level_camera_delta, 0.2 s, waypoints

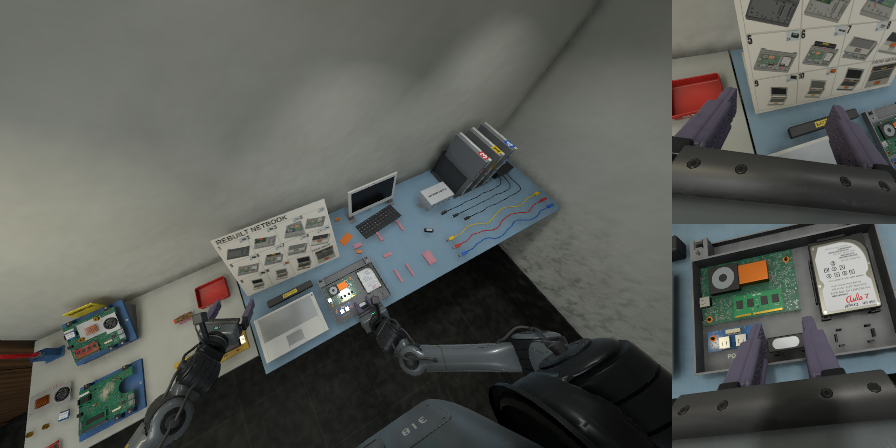R 102 913 128, -30 75 59, 89 0 46, 39. L -315 735 97, -3 63 78, 100 0 4, 94. Base. Camera 967, 0 89 46, 100 0 0

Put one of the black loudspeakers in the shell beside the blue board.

R500502501500500500461 L500500500500501500500 B500500500
